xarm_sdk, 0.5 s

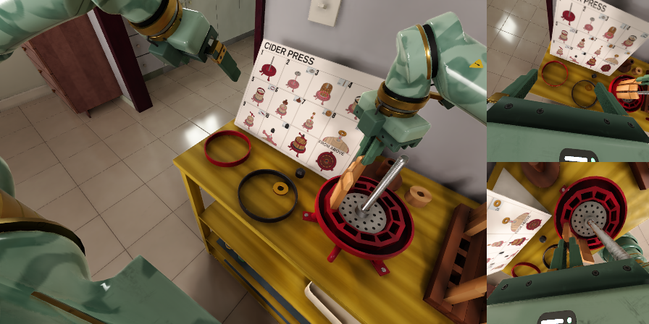R 548 11 988, 1 0 -100, -63 -78 0, 7. L 456 329 1131, 63 0 -77, -1 -100 0, 110. Base. Camera 147 43 1331, 55 37 -75, 55 -83 0
right.set_servo_cartesian([548.2, 11.3, 988.2, -179.7, -0.5, -39.0])
right.set_gripper_position(56)
left.set_servo_cartesian([456.3, 328.9, 1130.9, 179.9, -39.4, -0.2])
left.set_gripper_position(850)
base.move(0.0, 0.0, 0.0)

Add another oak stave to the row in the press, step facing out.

right.set_servo_cartesian([549.2, 10.4, 975.4, -179.7, -0.3, -39.0])
right.set_gripper_position(0)
left.set_servo_cartesian([456.4, 329.0, 1130.8, 179.9, -39.4, -0.2])
